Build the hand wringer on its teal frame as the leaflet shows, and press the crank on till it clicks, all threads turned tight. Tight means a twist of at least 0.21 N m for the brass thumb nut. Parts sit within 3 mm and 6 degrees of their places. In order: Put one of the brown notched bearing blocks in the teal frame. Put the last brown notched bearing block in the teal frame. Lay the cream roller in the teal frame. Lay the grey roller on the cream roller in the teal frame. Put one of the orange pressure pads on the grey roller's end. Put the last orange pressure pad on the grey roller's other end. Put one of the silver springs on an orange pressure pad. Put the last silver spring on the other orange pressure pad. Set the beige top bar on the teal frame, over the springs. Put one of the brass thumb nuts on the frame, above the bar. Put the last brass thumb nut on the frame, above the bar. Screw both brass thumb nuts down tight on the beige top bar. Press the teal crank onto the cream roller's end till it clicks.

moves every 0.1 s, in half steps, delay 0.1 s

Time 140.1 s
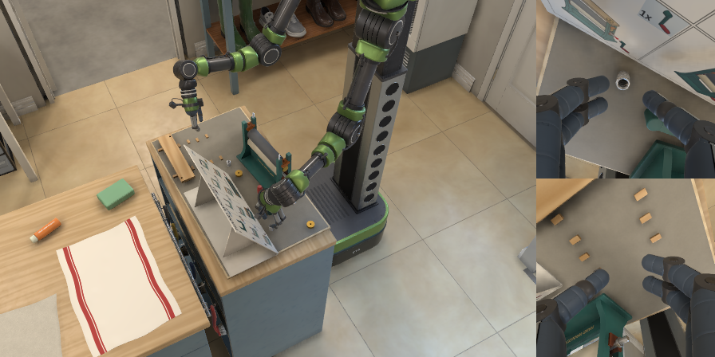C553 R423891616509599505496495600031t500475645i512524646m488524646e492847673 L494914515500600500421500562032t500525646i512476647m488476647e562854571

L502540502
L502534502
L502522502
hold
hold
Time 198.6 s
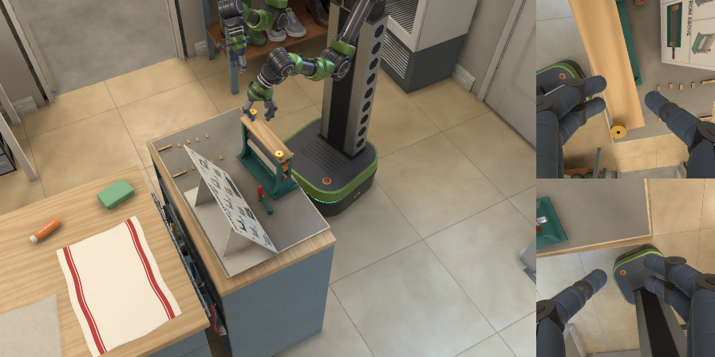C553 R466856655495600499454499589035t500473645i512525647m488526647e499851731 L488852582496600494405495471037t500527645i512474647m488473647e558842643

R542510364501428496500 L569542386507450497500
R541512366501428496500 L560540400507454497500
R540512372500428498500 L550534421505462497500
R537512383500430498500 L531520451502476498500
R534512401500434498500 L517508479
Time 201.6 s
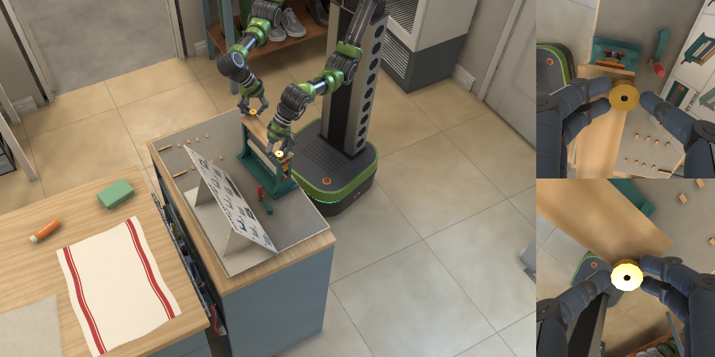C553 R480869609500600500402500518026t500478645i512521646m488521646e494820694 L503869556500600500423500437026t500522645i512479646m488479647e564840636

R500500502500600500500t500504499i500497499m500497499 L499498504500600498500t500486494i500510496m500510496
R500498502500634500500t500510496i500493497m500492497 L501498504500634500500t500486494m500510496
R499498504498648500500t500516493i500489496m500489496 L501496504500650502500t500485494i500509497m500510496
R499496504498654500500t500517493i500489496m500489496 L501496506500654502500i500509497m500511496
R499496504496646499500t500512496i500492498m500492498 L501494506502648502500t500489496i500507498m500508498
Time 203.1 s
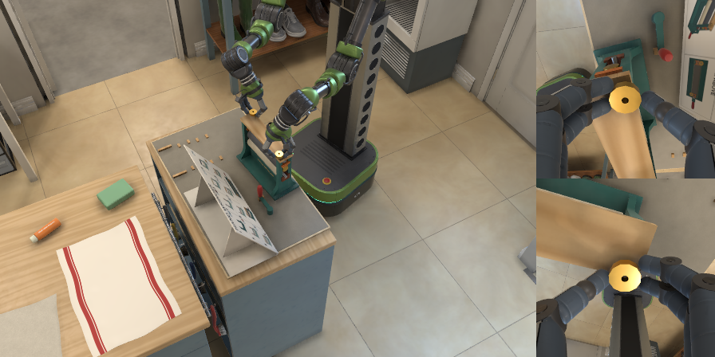C553 R479870610499600500412499548026t500477645i512520646m488520646e496827698 L503870556501600501407502464026t500523644i512480646m488480646e564838632

R502496502498520498500t500517494i500488496m500488496 L499498504498520500500t500483494i500511496m500513496
R500498502500586500500t500517494i500487496m500487496 L499498506500586500500t500484494i500512496m500513495
R497496503500630500500m500486495 L501496506500630500500i500512497m500514496
R499496504500648500500t500513495i500491497m500488496 L501496506500648502500t500485495
R499496504498654500500t500515495i500490497m500487496 L501496506500654502500
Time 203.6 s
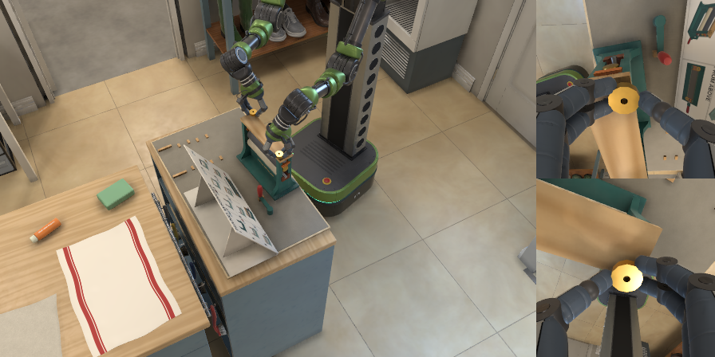C553 R480869609499600501419499559020t500480644i512517645m488518646e497829699 L503870556502600500403502477019t500519643i512484645m488483645e564837631

R500496502496648501500t500512496i500492498m500490497 L501496506502648502500t500488496i500508497m500509497
R500496502496606501500t500504499i500497499m500497499 L501496506502606502500t500496499i500502499m500503499
R500496502496548501500t500499500i500501500m500501500 L501496506502550502500t500501500i500499500m500499500
R499498504498474502500t500498500i500502500m500502500 L501496504502474502500t500502500i500498500m500498500
R501498504500414502500 L501498504502414500500
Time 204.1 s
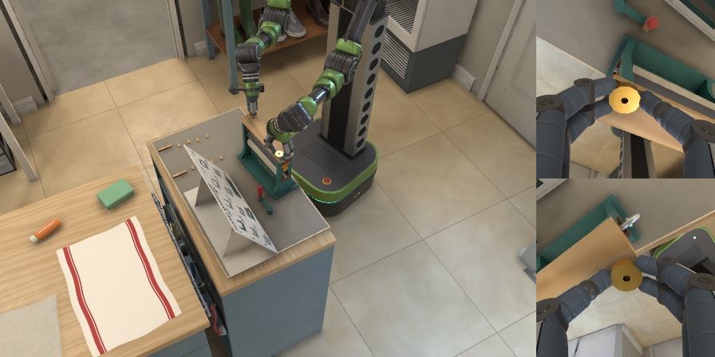C553 R479869609500600500493500600022t500479644i512518646m488519646e503837707 L503869556500600499419501559021t500520644i512483646m488482646e560826621

R501498504500376500500 L499498504500376500500
R503498505500358500500 L499498504500358500500
R502496502498352498500 L500498502500352502500t500499499
R502496502498356498500t500498501i500501501m500501501 L500496502500358502500t500502501i500498501m500499500
R502496502499392496500t500505499i500496499m500496499 L500496502498394502500t500496500i500503500m500504499
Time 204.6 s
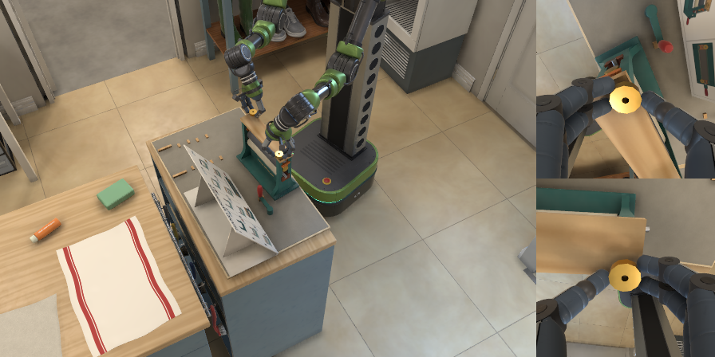C553 R479870610499600501424498565025t500477644i512519646m488520646e497830701 L503870556502600501401502484024t500522644i512481646m488480646e564836630

R501496504498442498500t500513496i500490497m500490497 L497496503498444502500t500488497i500509498m500510497
R501496504498520498500t500518493i500486495m500486495 L499498506498520502500t500482493i500514495m500514495
R500496502500586500500t500510497i500491497m500493498 L499496506500586500500t500485494m500514495
R500496502500630500500t500510497i500490497m500492498 L499496506500630500500t500485494i500513495m500516495
R500496502500648500500 L500496508500648502500i500512496m500515495
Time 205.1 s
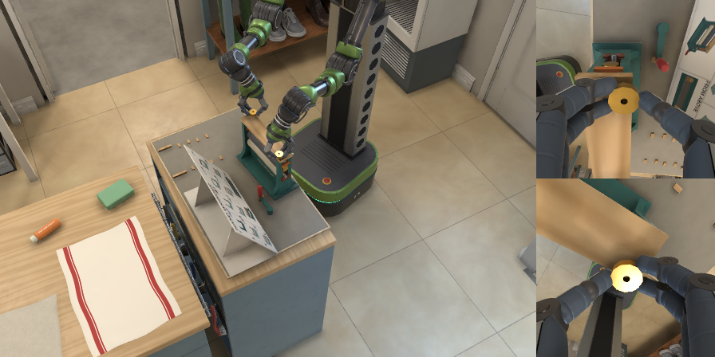C553 R479870609500600500409500542020t500480644i512518646m488517645e495826697 L503870556501600500409501458020t500519644i512484645m488482646e564838633

R499496504498654502500t500511496i500490497 L500496508500654502500
R500496502496646501500t500509497i500492498m500494498 L500496508502648502500t500488496i500509497m500511497
R500496502496606501500t500503499i500498499m500498499 L500496508502608502500t500496499i500503499m500503499
Rt500499500i500501500m500501500 Lt500501500i500499500m500499500
R500496502498522500500t500498500i500502500m500502500 L501496506502524502500t500502500i500498500m500498500
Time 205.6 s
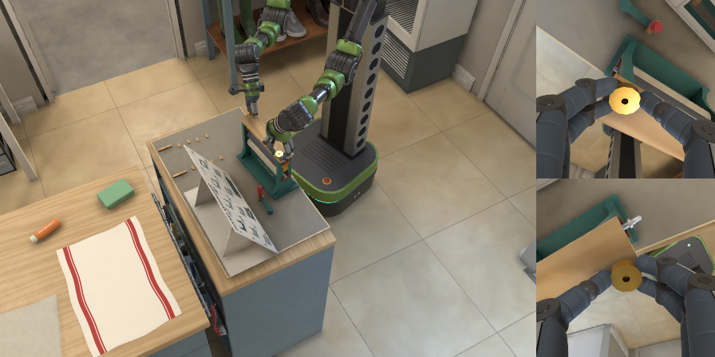C553 R479869609500600501487499599021t500480644i512518646m488517646e503837706 L503870556501600499416501554020t500520644i512484646m488482646e561826622

Rt500498500
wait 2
Rt500501500
Li500501499
hold
Ri500500499
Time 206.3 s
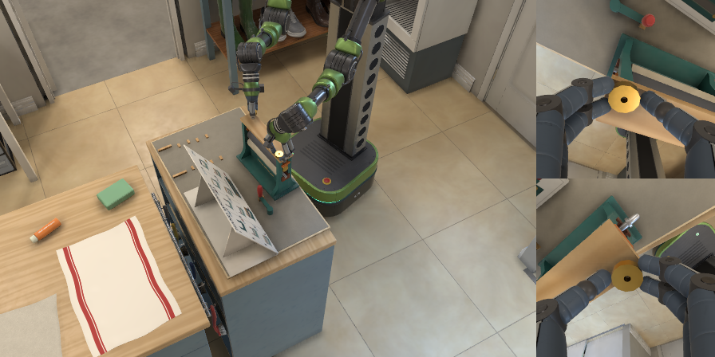C553 R479869609500600500497500600025t500478644i512520646m488520646e504838707 L503870557500600500422500563025t500522644i512481645m488480646e560825620

Rm500499499
hold
R501498504500476500500 L499496504500474500500
R501500504500430500500 L500496502500426500500
R501500504500388500500 L500498502500384498500
R501498504500362500500 L499498504500360500500t500498500
R501498504498352498500 L499498504500354500500
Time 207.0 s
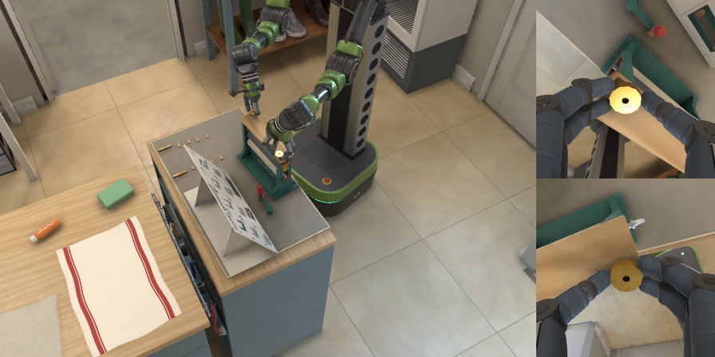C553 R479870609499600501458499591025t500478644i512520645m488519645e501836705 L503869556501600500403501525025t500522644i512481645m488480646e562830624

R501498504498350498500 L499496504500350502500
R501496504498372498500i500500501m500501501 L500496502498374502500t500499500i500500501m500502500
R503494503498414498500t500508498i500495499m500495499 L498496502497414503500t500492498i500505499m500507498
R502496502498482498500t500515495i500489497m500489497 L499496504498482502500t500486495i500510497m500513496
R499498504500556500500t500516494i500488496m500487496 L499498506500556500500t500485494i500512496m500514495
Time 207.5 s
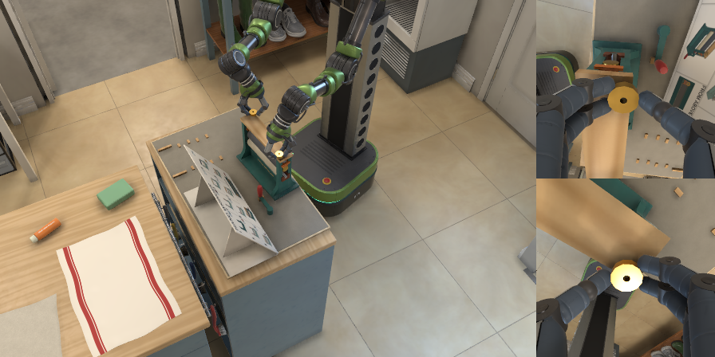C553 R480869609499600500404499526022t500480644i512519646m488519646e495823695 L503869556500600500418500443021t500519644i512482646m488481646e564839634

R497498503500610500500t500516494i500488496m500486495 L499498506500612500500t500485494i500513496m500515495
R499498504500640500500m500486495 L499496506500640500500t500490497i500508498m500510497
R499496504498652500500i500490497 L501496506500652502500i500508498
R499496504498656500500 L501496506500654502500t500488496i500510497m500511497
R500496502496630501500t500508497i500495498m500493498 L501496506501628504500t500493498i500505499m500506499
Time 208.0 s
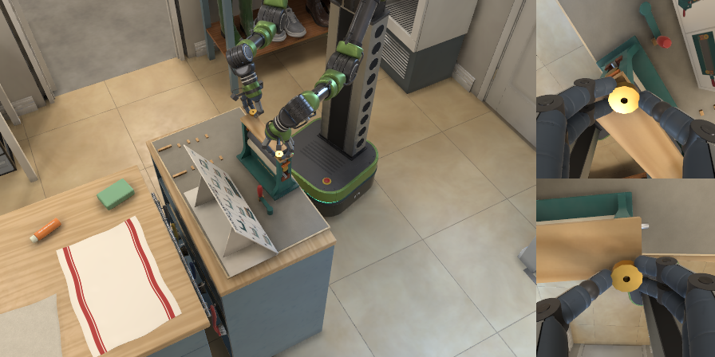C553 R479870609500600502451498587020t500480644i512516645m488518645e499833703 L503870556502600499402502519019t500519644i512483646m488482646e563833628

R500496502496580501500t500501500i500500499m500501500 L499496506502580502500t500499500i500499500m500499500
R502496502496512501500t500499500i500502500m500502500 L499496504502512502500t500501500i500498500m500499500
R501498504498442502500t500499500 L499498504502444500500t500502500i500498500m500498500
R501498504500392500500 L502498502500392500500m500499499
R501498504500364500500 L502498502500364500500
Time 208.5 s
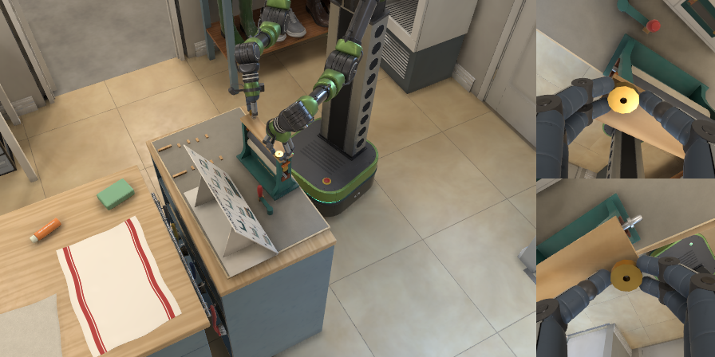C553 R479869609499600500475499597024t500478645i512519645m488520646e503837706 L503869556501600500410501543024t500521644i512481646m488479647e561827622

R501498504500354498500 L501498504500354502500t500500499
R501496504498350498500 L499496504500352502500
R503496503498374498500t500501500i500500501 L499496504500374502500t500502501m500499501
R503496503498414498500t500509498i500495499m500494499 L498496502498414502500t500495500i500505499m500504500
R502496502498482498500t500515495i500489497m500489497 L497496503498482502500t500487496i500510497m500510497
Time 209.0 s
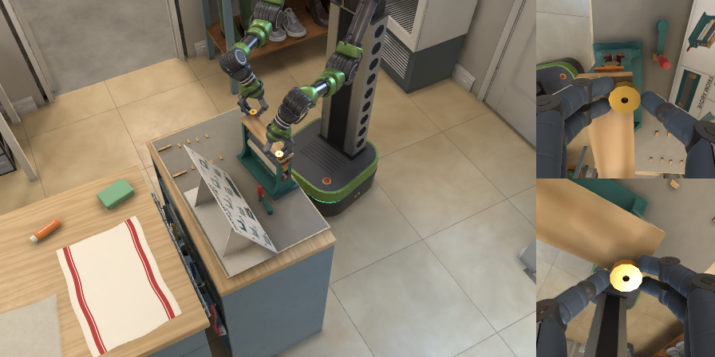C553 R480870609499600500406499534025t500478644i512520646m488520646e495825697 L503869556501600501414501450026t500523644i512480646m488479646e564838633

R499498504498554500500 L499498506498554500500t500483493i500513495m500513495
R499498504500612500500t500513495i500487496m500490497 L499498506500612500500t500486494i500513495m500513495
R499496504500642500500m500490497 L499496506500642500500t500485495i500514496m500514496
R500496502498652500500t500515495i500487496m500489497 L501496506500652502500i500513496m500513496
R500496502496654499500t500516494i500486495m500489496 L501496506502656502500
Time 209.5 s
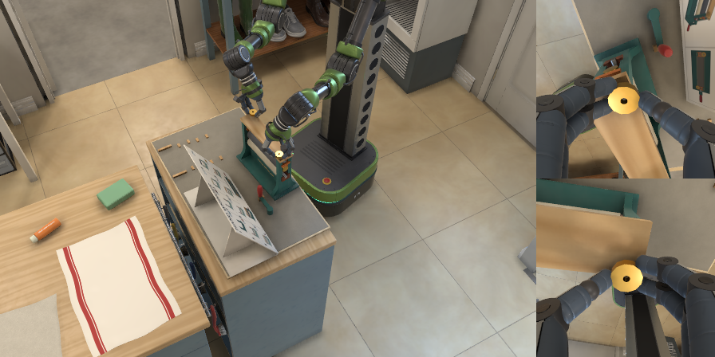C553 R479870609499600502434498575019t500481644i512518646m488517645e497830701 L503870556502600500400502497020t500519644i512483646m488482646e563836630

R500496502496628501500t500508497i500493498m500494498 L501496506501628504500t500492497i500506498m500506498
R500496502496580501500t500500499i500501500m500501500 L499494506503580503500t500500499i500499500m500499500
R500496502498510502500t500499500i500502500m500502500 L499496506502510502500t500501500i500498500m500498500
R499498504498442500500t500498500i500502500m500502500 L499496504500442500500t500501500
R501498504500392500500 L501498504500392500500
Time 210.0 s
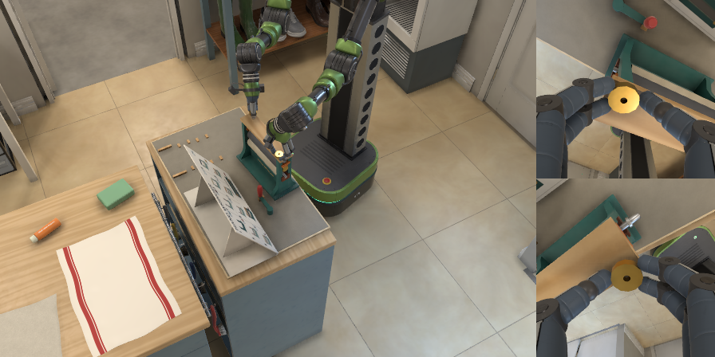C553 R479870609500600500489500599023t500479644i512520646m488519646e503837707 L503869556500600500416500555024t500521644i512481646m488479646e560825621

R501498504500364500500 L502498502500364500500
R502498502498354500500 L500498502500354502500
R501498504498350498500 L500496502500352502500
R503496505498372498500t500500501i500499500 L500496502498374502500t500500501
R503494503499414496500t500506499i500494498m500496499 L499496504498414502500t500493498i500506498m500506498
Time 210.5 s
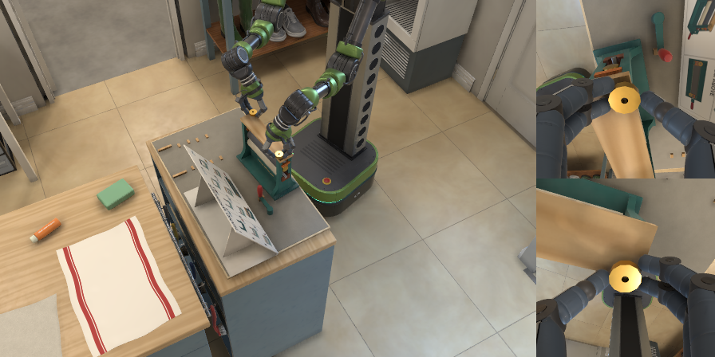C553 R479870610499600501412499548026t500477644i512520646m488519646e496828699 L503870556501600501407501464025t500522644i512481646m488479646e564837631

R502496502498482498500t500513496i500489497m500490498 L497496503498482502500t500486495i500512496m500512496
R500498502500556500500t500514495i500489496m500489497 L499496506500554500500t500484494i500513496m500513496
R500498502500612500500 L499496506500610500500t500491497i500509497m500508498
R500496502500640500500t500513495i500489497m500488496 L499496506500640502500
R500496502498652500500 L499496506500652502500t500490497i500509497m500508498
